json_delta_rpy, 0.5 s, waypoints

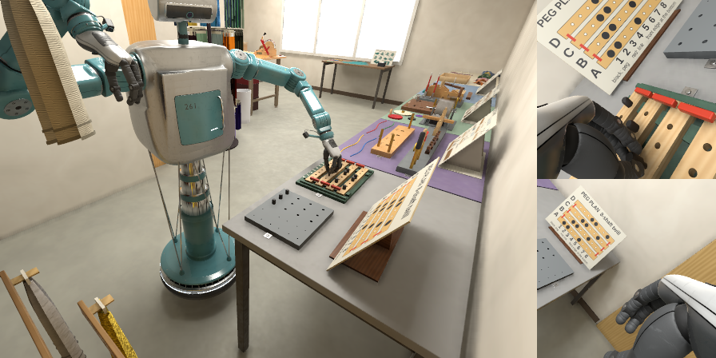R 356 -330 432, 0 0 -100, 95 30 0, 33, tips 15 23 124, 24 71 125, 6 70 125. L 498 406 40, 1 0 -100, -99 17 -1, 6, tips 14 -36 124, 24 -56 125, 6 -58 125. Base. Camera 1042 -542 595, -60 62 -50, 70 71 4

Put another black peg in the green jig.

{"right": {"position": {"x": 0.5, "y": -0.1, "z": -0.9}, "rotation": {"roll": 0.0, "pitch": -0.1, "yaw": 0.0}, "thumb": {"thumb_x": 0.1, "thumb_y": -0.2, "thumb_z": 0.0}}, "left": {"position": {"x": 0.0, "y": 0.0, "z": -14.0}, "grip": 0.00, "thumb": {"thumb_x": 1.0, "thumb_y": -11.8, "thumb_z": -4.0}, "index": {"index_x": -1.4, "index_y": 6.2, "index_z": -2.1}, "middle": {"middle_x": -0.3, "middle_y": 6.1, "middle_z": -2.9}}, "base": {"forward": 0.3, "left": 0.6, "turn_left": 0.0}}
